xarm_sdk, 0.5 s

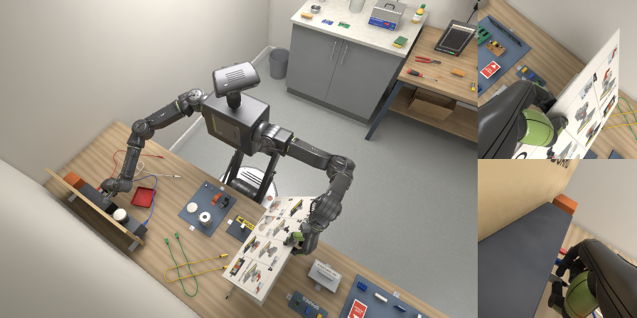R 625 -445 64, 22 -23 -95, 7 -97 25, 1, tips 16 35 107, 19 57 107, 6 45 62, -11 44 55, -22 42 50. L 412 503 405, 22 -66 -72, -49 -71 50, 0, tips 22 -46 121, 23 -59 124, 6 -52 122, -10 -43 56, -22 -42 51. Base. Camera 680 542 1364, -41 -34 -85, -57 82 -5
right.set_servo_cartesian([625.4, -445.5, 64.1, 165.2, -11.1, 7.0])
right.set_gripper_position(8)
right.move_thumb(16.1, 35.1, 106.6)
right.move_index(18.6, 57.2, 106.6)
right.move_middle(6.2, 44.9, 62.3)
right.move_ring(-10.7, 43.8, 55.2)
right.move_little(-22.5, 42.1, 50.4)
left.set_servo_cartesian([412.4, 502.6, 404.5, 145.0, -29.0, -16.0])
left.set_gripper_position(0)
left.move_thumb(21.7, -45.7, 120.7)
left.move_index(22.6, -58.9, 124.1)
left.move_middle(6.1, -51.8, 121.8)
left.move_ring(-10.1, -43.3, 56.1)
left.move_little(-22.0, -41.9, 51.1)
base.move(0.0, 0.0, 0.0)

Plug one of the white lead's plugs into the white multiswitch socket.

right.set_servo_cartesian([631.2, -444.1, 64.4, 165.2, -11.3, 7.1])
right.set_gripper_position(0)
right.move_thumb(22.4, 65.4, 82.5)
right.move_index(25.9, 29.3, 80.7)
right.move_middle(6.2, 44.7, 62.6)
right.move_ring(-10.9, 43.9, 55.0)
right.move_little(-22.1, 42.0, 50.9)
left.set_servo_cartesian([413.0, 502.7, 404.7, 144.7, -29.0, -15.8])
left.move_thumb(18.2, -86.1, 87.3)
left.move_index(18.9, -33.0, 110.1)
left.move_middle(4.0, -34.3, 110.0)
left.move_ring(-10.1, -43.9, 56.4)
left.move_little(-21.4, -41.1, 51.8)
base.move(0.1, -0.1, 0.0)
